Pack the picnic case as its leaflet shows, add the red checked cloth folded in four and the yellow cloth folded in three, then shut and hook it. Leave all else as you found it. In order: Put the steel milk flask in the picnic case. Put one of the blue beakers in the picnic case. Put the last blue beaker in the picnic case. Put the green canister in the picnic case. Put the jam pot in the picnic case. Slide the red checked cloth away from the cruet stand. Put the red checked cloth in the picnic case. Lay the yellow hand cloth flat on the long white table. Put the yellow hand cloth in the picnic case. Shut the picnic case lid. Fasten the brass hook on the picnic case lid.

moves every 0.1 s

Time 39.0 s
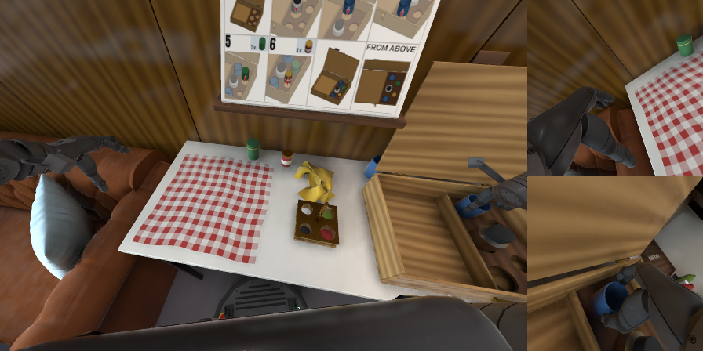C552 R672626319507600503589492544051t515513624i524580626m506580625r490543556l478541551e639553233 L403590326501598517493517402096t515512623i521394624m504394625r487393622l472396602e364550224

R499499501
hold
hold
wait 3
Rt501518497i499492499m500490498
Rt499500500i500499500m500499500
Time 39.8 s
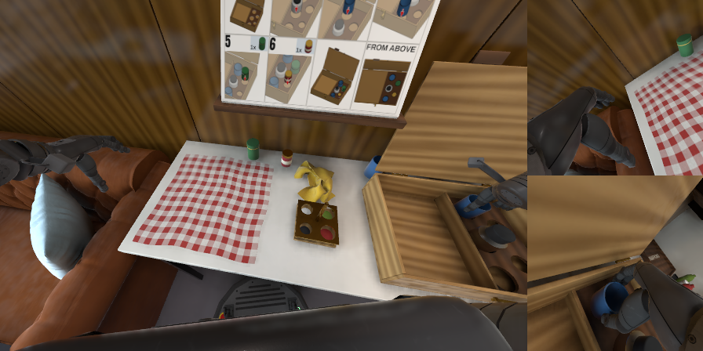C553 R672626319507600503589492544052t515513624i524580626m506581625r490543556l478541551e639553233 L403590326501599517493517402096t515512623i521394624m504394625r487393622l472396602e364550224

Rt500499500i500501500m500501500
Rt500499500i500502500m500502500
Rt500499500i500503500m500502500
Rt500499500i500503500m500503500
Rt501492500i500508500m500508500r500498504l500500502
Rr500499503l500499503
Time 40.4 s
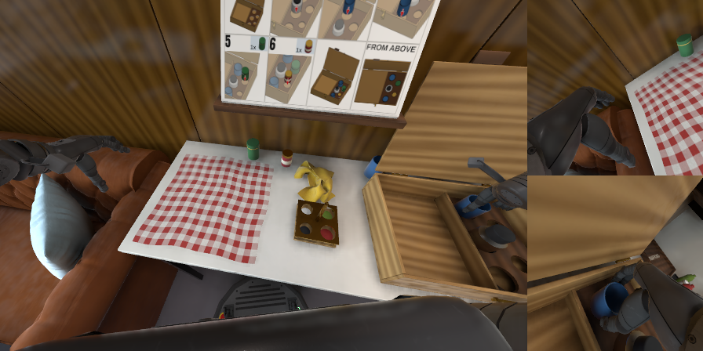C553 R672626319507600503589492544066t515506624i524587626m506588626r490542558l478541552e639553233 L403590325501599517493517402096t515512623i521394624m504394625r487393622l472396602e364550224

Rt500495500i499504500m500504500r500498507l501498506
Rt500499500r500499504l500499503
R500496501t500501500m500499500r500500504
R499489501r500500502l500500502
R498480501t500501500r500500502
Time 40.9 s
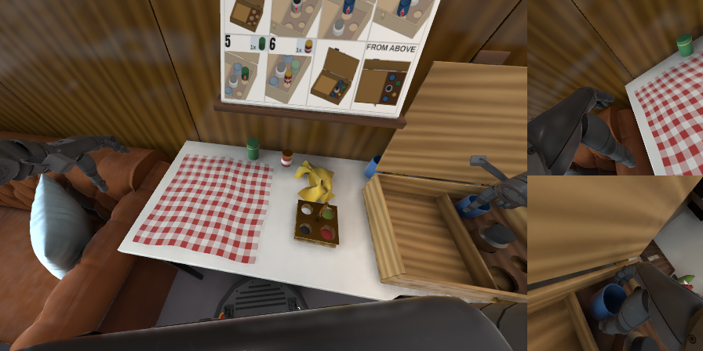C553 R672624319507600503589492544070t515504624i523589626m506589625r490541564l478540557e639553232 L403590325501599517493517402096t515512623i521394624m504394625r487393622l472396602e364550224

R496472501t500501500r500500502
R486466501501498499500t500495500i500505500m500505500r500500502l500500502
R472464500503495497500t500495500r500499501
R458465499505492495500r500499501
R449469500506491494500l501500501e497505479
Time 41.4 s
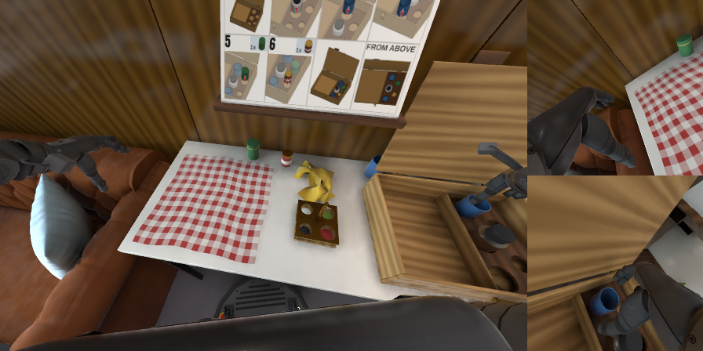C553 R661608319512599508586486550079t515500624i523594626m506594625r490540566l478540559e638552225 L403590326501599517493517402096t515512623i521394624m504394625r487393622l472396602e364550224

R444476502504489494500
R442484507499487493500
R440492510494486492500
R439497514492486491500
R438501515492486491500
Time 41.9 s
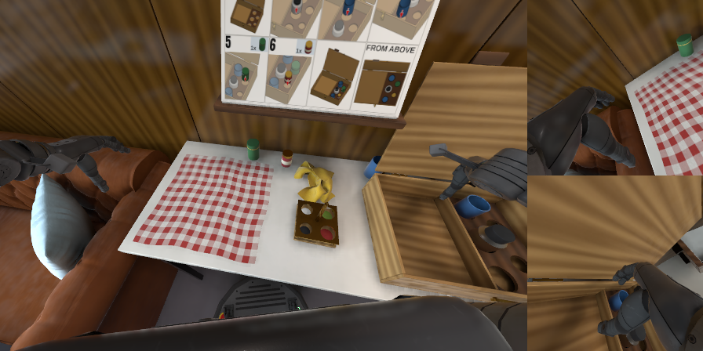C552 R633602323523597508570478567080t515499624i523594626m506594625r490540566l479540560e638552229 L403590326501599517493517402096t515512623i521394624m504394625r487393622l472396602e364550224

R439503515492486492500
R440503514491486492500
R439502514491486491500
R440502515491486491500
R440503515491486491500
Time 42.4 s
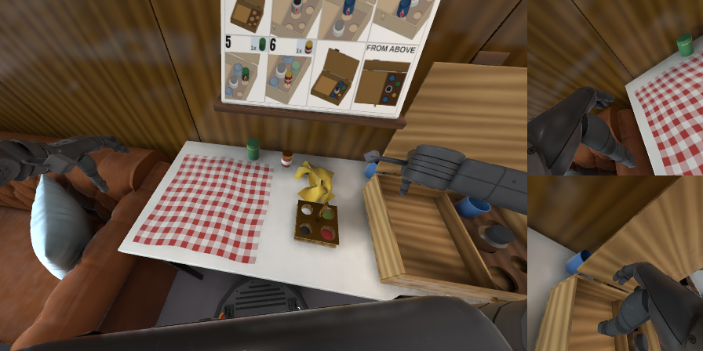C552 R604604329536593501549480585080t515499624i523594626m506594625r490540566l479540560e638551256 L403590326501599517493517402096t515512623i521394624m504394625r487393622l472396602e364550224

R442505516491485491500e477501569
R446508519491485491500e472500566
R457513526492486489500e469500560
R469521532493489486500
R485529538496492483500
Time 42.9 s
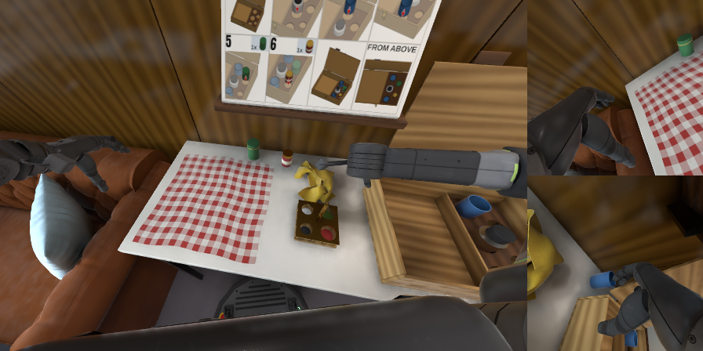C553 R584610340554584499526485595080t515499624i523594626m506594625r490540566l479540560e625552286 L403590325501599517493517402096t515512623i521394624m504394625r487393622l472396602e365550224

R498535543497493482500
R507537545497493482500
R512537544498494482500e472514526
R518531540498494483500e477510520
R525522533497496484500
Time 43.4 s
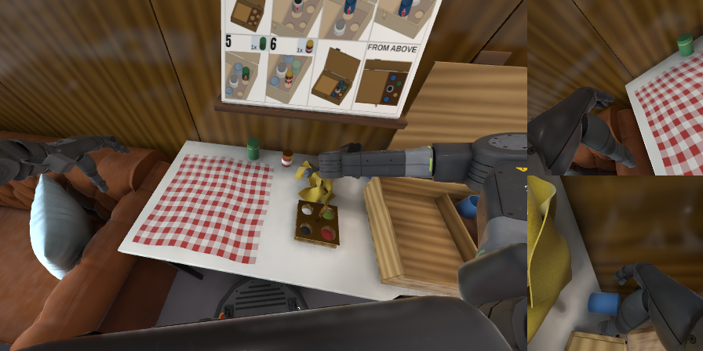C553 R589625360577564501512484598080t515499624i523594626m506594625r490540566l479540560e610559301 L403590325501599517493517402096t515512623i521394624m504394625r487393622l472396602e365550223

R533509524496499488500
R537499513496502492500
R536493506496503496500
R529491501497503497500
R519493500
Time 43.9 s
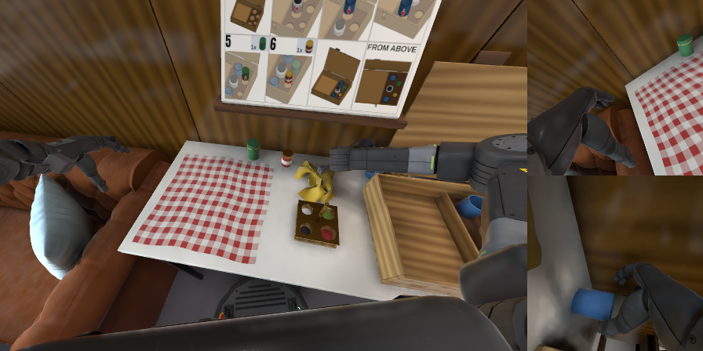C553 R604624365583555495514489598080t515499624i523594626m506594625r490540566l479540560e611558300 L403590325501599517493517402096t515512623i521394624m504394625r487393622l472396602e364550223

hold
R502498499500500500500
R500499500
hold
R501500500
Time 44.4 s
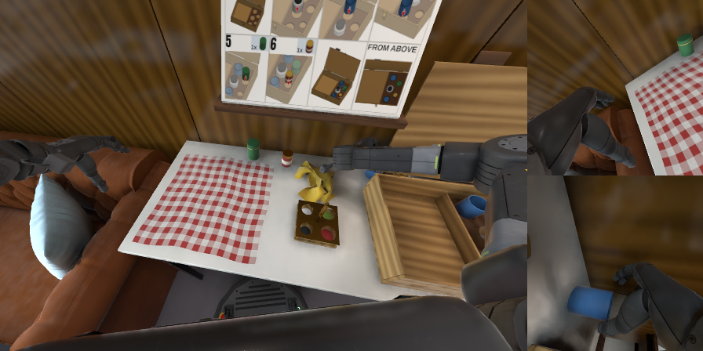C553 R605624365584555494514489598080t515499624i523594626m506594625r490540566l479540560e613558299 L403590325502599517493517402096t515512623i521394624m504394625r487393622l472396602e365550223

R503501499
R507503499e501499499
R512505499e503499497
R515507499e504501496
R515508499e505502495
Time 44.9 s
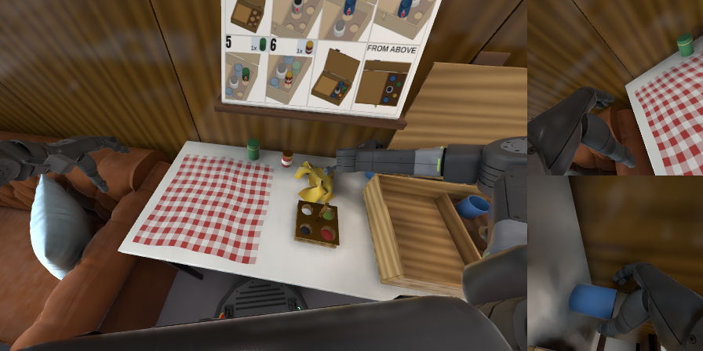C553 R610627365584555494514489598080t515499624i523594626m506594625r490540566l479540560e614558298 L403590325502599517493517402096t515512623i521394624m504394625r487393622l472396602e365550223

R513507499
R510505499
R507504499
R504502499
hold
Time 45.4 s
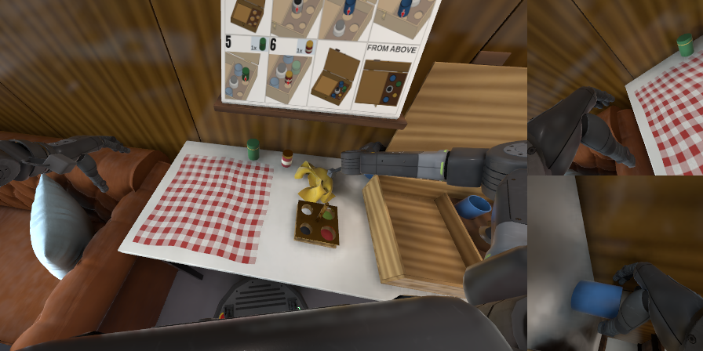C553 R613629365583555494514489598080t515499624i523594626m506594625r490540566l479540560e615559297 L403590325501599517493517402096t515512623i521394624m504394625r487393622l472396602e364550223

R501500499
Rt500503500i500499500m500497500
Rt500508500i500493500m500492500
Rt500512500i500489500m500488500
Rt500512500i500490500m500488500
Rt500511500i500490500m500488500
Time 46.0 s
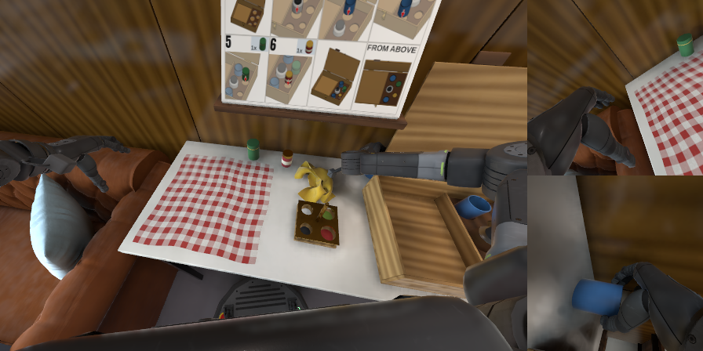C553 R613629365583555494514489598057t515510624i523583626m506582626r490540566l479540560e615559297 L403590325501599517493517402096t515512623i521394624m504394625r487393622l472396602e364550223

Rt500499500m500499500
Rt501513499m500493498r500500499l500500499
Rt502529495i499490499m500487496r500500497l500500497
Rt503541489i499485497m500481494
Rt503539490i499484497r500500497
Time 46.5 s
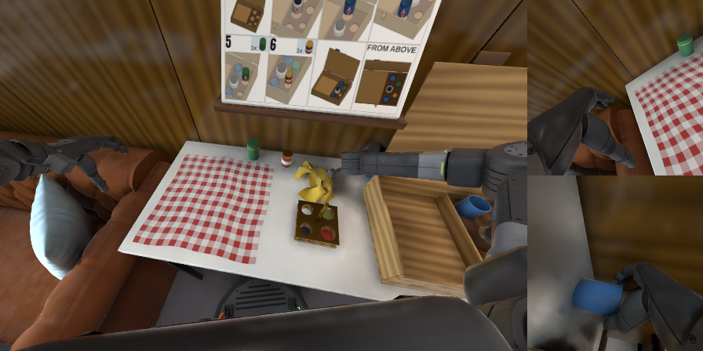C553 R613629365583555494514489598053t515513624i524580626m507581625r490540563l479540557e615559297 L403590325501599517493517402096t515512623i521394624m504394625r487393622l472396602e364550223

Rt504541488i498480496m499477493r500500497l501501498
R500495500i498480496l501501498
R500491500r500500497l501501498
R500489500t503541488r500500497l500500498
R500489500
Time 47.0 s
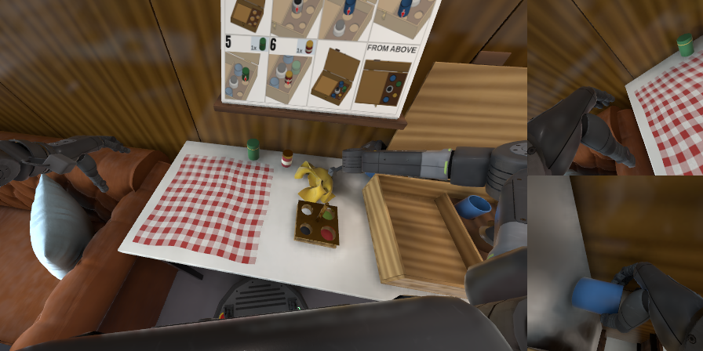C553 R613626365583555494514489598052t516513625i523580625m506581625r490540559l479541554e616558296 L403590325501599517493517402096t515512623i521394624m504394625r487393622l472396602e364550223

R500492500t502540488m499478494r500501497l500500498
Rt501539489i499481496l500501498
hold
Rt501538490i499482497m500480495r499501499l500501499
Rt501537490i499483497
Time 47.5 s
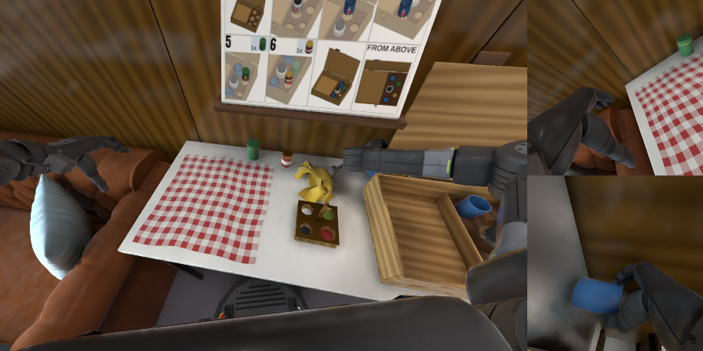C553 R613625365583555494514489598052t516513625i524580625m506581625r490541557l478542552e616557296 L403590325501599517493517402096t515512623i521394624m504394625r487393622l472396602e364550223

Rr499501499l500500499
Rr500502499
R501499498t501536491
hold
hold
hold
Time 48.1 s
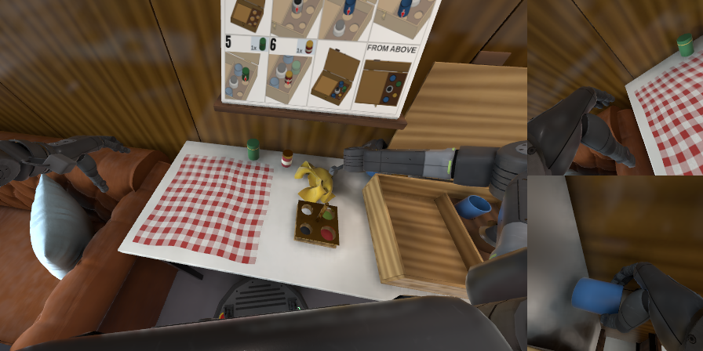C553 R614625365583555494514489598052t516513625i524580625m507581625r490543556l478542551e616557295 L403590325501599517493517402096t515512623i521394624m504394625r487393622l472396602e364550223

R489496499500499500500
R476491498500497500500
R459485496499495501500e489494512
R450481493499494500500e485493515
R448475486499494500500e487490513
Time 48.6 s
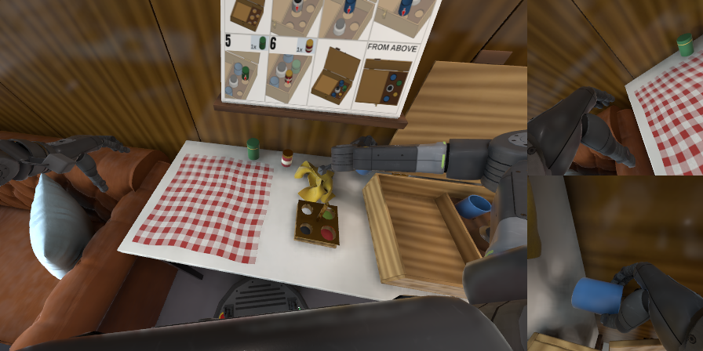C553 R598619363584555500507490599052t516513625i524580625m507581625r490543556l478542551e613555299 L403590325501599517493517402096t515512623i521394624m504394625r487393622l472396602e364550223

R453469477499494500500e493489507
R465465466499495499500e500487501
R477464458500495499500e507487494
R492463454500496498500e515486486
R506465453500496498500e522486477
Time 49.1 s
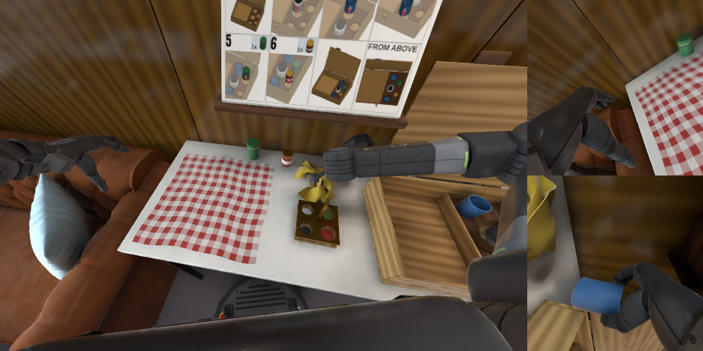C553 R585603346584554507498490599052t516513625i524580625m507581625r490543556l478542551e614550298 L403590325502599517493517402096t515512623i521394624m504394625r487393622l472396602e365550223

R526473457500498498500
R542484463500500498500
R554494469500506498500
R556501474499511499500
R554507475498516501500
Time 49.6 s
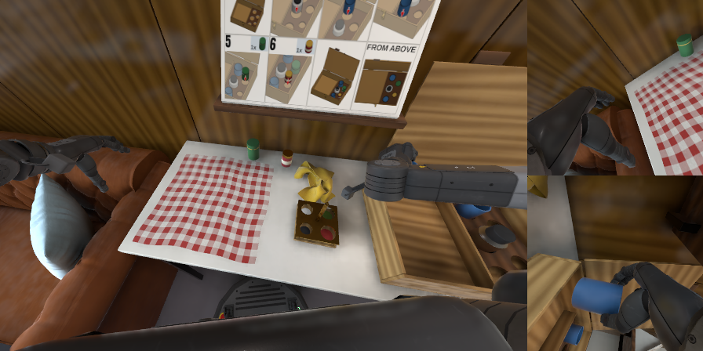C553 R606598330585552501505490599052t516513625i524580625m507581625r490543556l478542551e630548277 L403590325502599517493517402096t515512623i521394624m504394625r487393622l472396602e364550224

R550510474498519501500
R547511470499521502500
R546512466500521502500
R544511462500520502500
R542510458500519501500
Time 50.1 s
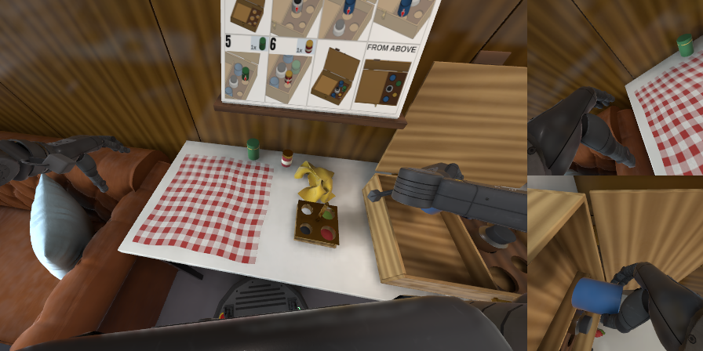C553 R628604312579555473537492592052t516513625i524580625m507581625r490543556l478542551e637552257 L403590325502599517493517402096t515512623i521394624m504394625r487393622l472396602e364550224

R540508456500517500500
R539507455500515500500e503506447
R539506456500514500500e501508444
R540505456500514500500
R540504455500513500500
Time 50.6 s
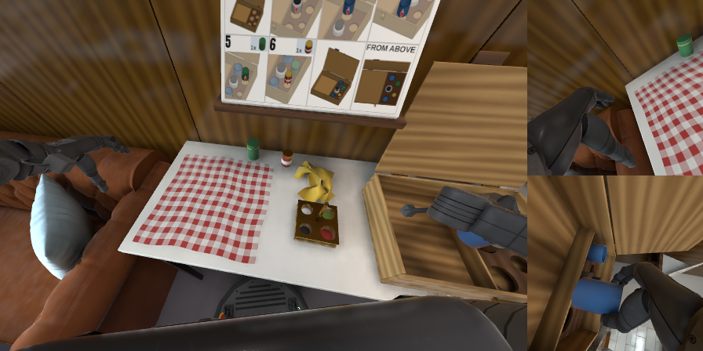C552 R647607290569556454559492580052t516513625i524580625m507581625r490543556l478542551e639555232 L403590326501598517493517402096t515512623i521394624m504394625r487393622l472396602e364550224

R540503454499512500500
R539502454499511500500e487502446
R537503457499510500500
R526511469500507500500
R514520483500504499500
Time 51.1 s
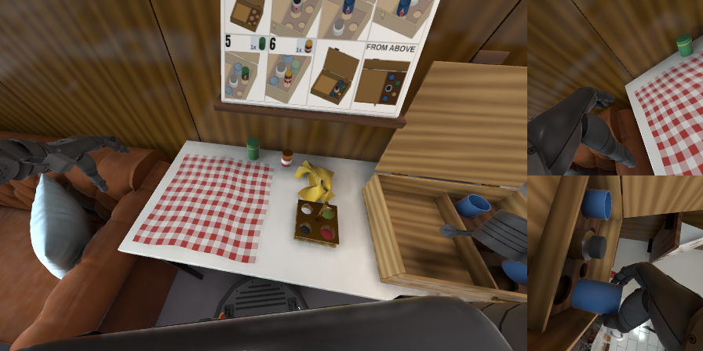C552 R663611270561556443571493570052t516513625i524580625m507581625r490543556l478542551e633555210 L403590326501598517493517402096t515512623i521394624m504394625r487393622l472396602e364550224

R504523495
R501518500t500536491i498484498
R500509501
R499503501
hold
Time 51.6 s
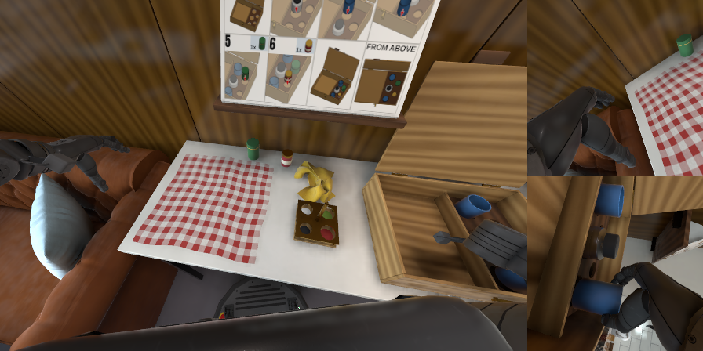C553 R664617269561555443572493569052t515513625i523580626m507581625r490543556l478542551e634555212 L403590326501599517493517402096t515512623i521394624m504394625r487393622l472396602e364550224

hold
hold
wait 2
R499499503
hold
hold
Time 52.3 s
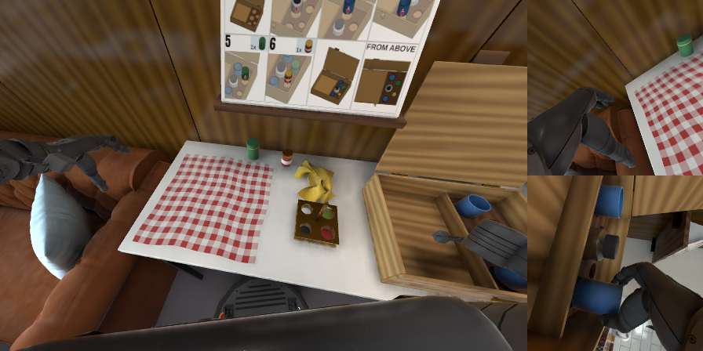C553 R664617270561555443572493569052t515513625i523580626m507581625r490543556l478542551e634555213 L403590326501599517493517402096t515512623i521394624m504394625r487393622l472396602e364550224

hold
hold
R499501500501500500500
R498503500502500499500
R498505499502500499500
R498505500
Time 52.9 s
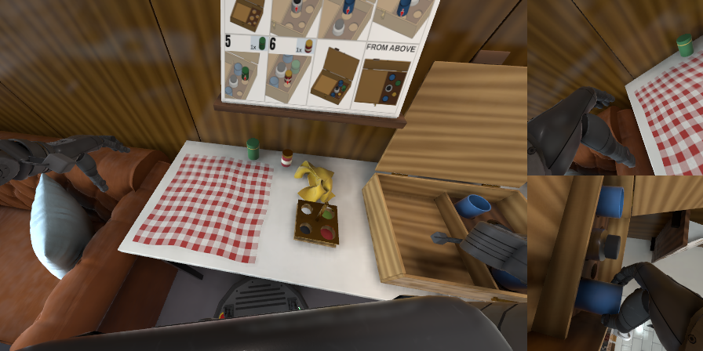C553 R663619269561556444572490569052t515513625i523580626m507581625r490543556l478542551e634555213 L403590326501599517493517402096t515512623i521394624m504394625r487393622l472396602e364550224

R499505500
R500505501
R500506501
R500506501
R499505501e502496507
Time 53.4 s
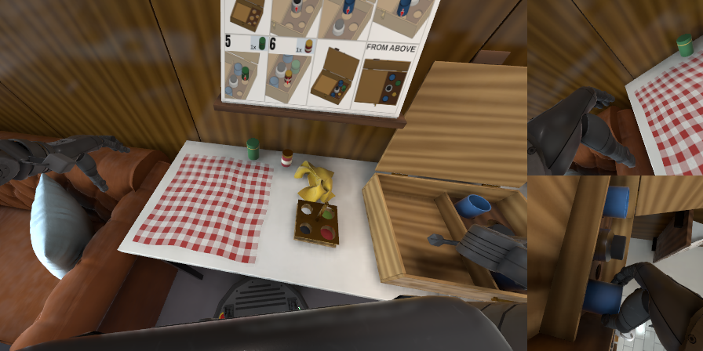C553 R664622269561556444572490569052t515513625i523580626m507581625r490543556l478542551e635555214 L403590326501599517493517402096t515512623i521394624m504394625r487393622l472396602e364550224

R499505501e503494508
R499505501t502535491e503493509
R499506501e503494509
R500506500e502497507
R500505501e502496509
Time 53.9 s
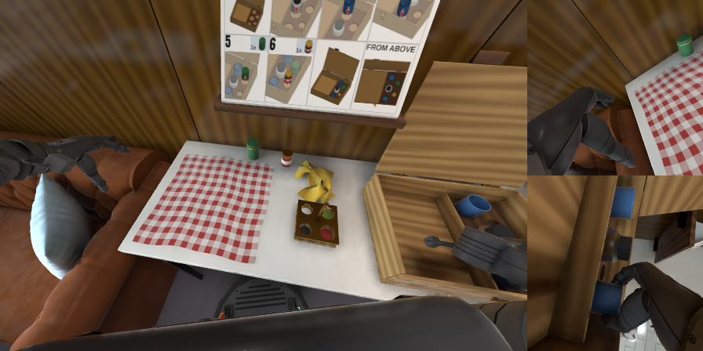C552 R663625269561556444572490569052t515513624i523580626m507581625r490543556l478542551e636553219 L403590326501599517493517402096t515512623i521394624m504394625r487393622l472396602e364550224

R500505501e502496508
R499505501e502496509
R499505501e502496509
Re501498506
hold
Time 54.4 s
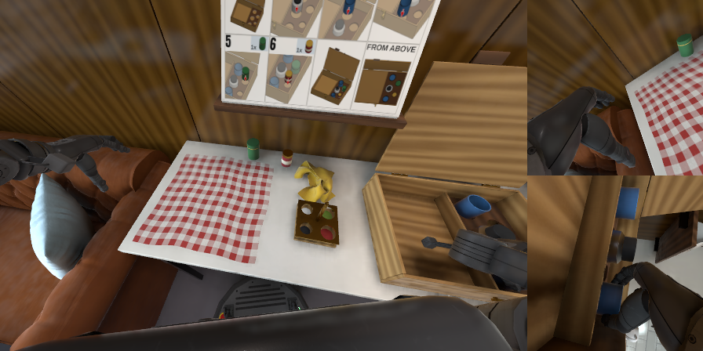C553 R664627269562556444572490569052t514513624i523580626m506581625r490543556l478542551e638551223 L403590326501598517493517402096t515512623i521394624m504394625r487393622l472396602e364550224

R500499501
Rt504536491
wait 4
Rt501521497i500491499m500489498
R500500500t500502500i500499500m500499500
Rt500499500i500501500m500501500
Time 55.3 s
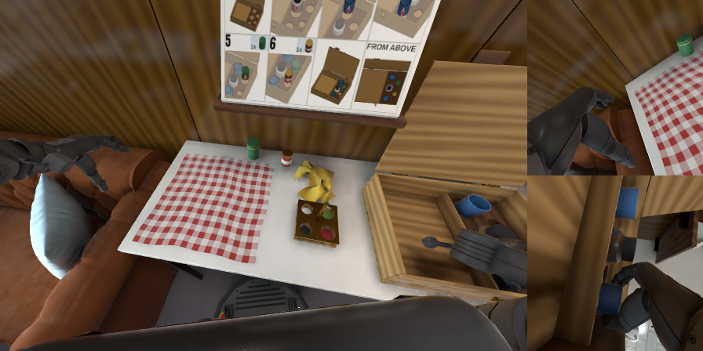C553 R664627269561556444572490569055t515511625i523580626m506582626r490543556l478542551e637551222 L403590326501599517493517402096t515512623i521394624m504394625r487393622l472396602e364550224

Rt500499500i500502500m500502500
Rt500499500i500502500m500502500
Rt500498500i500503500m500502500
Rt500492499i500507500m500507500r500499502l500499501
Ri500507500m500508500r500498506l501498505
Rt500496500i500504500m500504500r500499504l500499504
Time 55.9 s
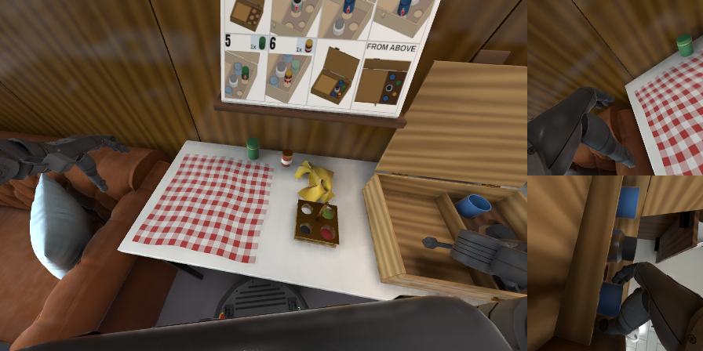C553 R663627269561556444572490569071t514503624i523589626m507590626r490542559l478540554e637551222 L403590326501599517493517402096t515512623i521394624m504394625r487393622l472396602e364550224

Rr500497504l500499503
R499496501t501502501m500498500r500498504l500500502
R499490502e499495498
R499482503t500501500l501500502e499490493
R497473505r500500502
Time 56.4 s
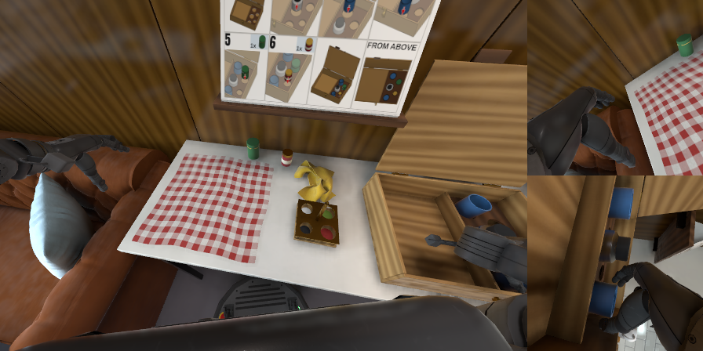C553 R663622269561556444572490569069t515505625i523589626m506589626r490539564l479540557e637549221 L403590326501599517493517402096t515512623i521394624m504394625r487393622l472396602e364550224

R494470510501497501500t500498500i500502500m500503500l500500502
R487473518503491504500r500501501l500500502
R481478526505486507500t500498500r500501501
R477481532506483508500
R475484536506482508500
